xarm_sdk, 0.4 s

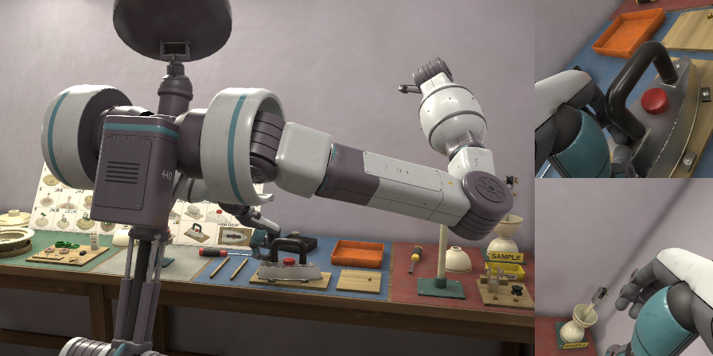R 763 -562 484, 34 -17 -93, 83 -41 37, 46, tips 22 25 153, 34 91 155, 9 91 154. L 625 -9 62, 0 1 -100, -91 42 0, 0, tips 24 -44 134, 27 -68 136, 9 -56 78. Base. Camera -988 -625 677, 92 35 -20, 36 -93 0
right.set_servo_cartesian([762.7, -562.0, 484.3, 158.0, 0.2, 63.9])
right.set_gripper_position(330)
right.move_thumb(21.8, 24.5, 152.8)
right.move_index(34.0, 91.2, 154.7)
right.move_middle(9.2, 91.1, 154.1)
left.set_servo_cartesian([625.1, -8.6, 62.4, 179.7, 0.4, -114.8])
left.set_gripper_position(0)
left.move_thumb(24.5, -44.3, 134.3)
left.move_index(27.3, -67.9, 136.3)
left.move_middle(8.7, -56.1, 78.3)
base.move(0.0, 0.0, 0.0)

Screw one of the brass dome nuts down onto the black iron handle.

right.set_servo_cartesian([763.2, -561.0, 484.1, 158.0, 0.2, 63.9])
right.set_gripper_position(329)
right.move_thumb(21.7, 24.8, 152.8)
right.move_index(34.0, 91.4, 154.1)
right.move_middle(9.2, 91.2, 154.1)
left.set_servo_cartesian([625.0, -6.1, 61.8, 180.0, 0.3, -94.9])
left.move_thumb(24.4, -41.9, 134.2)
left.move_index(27.8, -69.0, 136.4)
base.move(0.1, 0.1, 0.0)
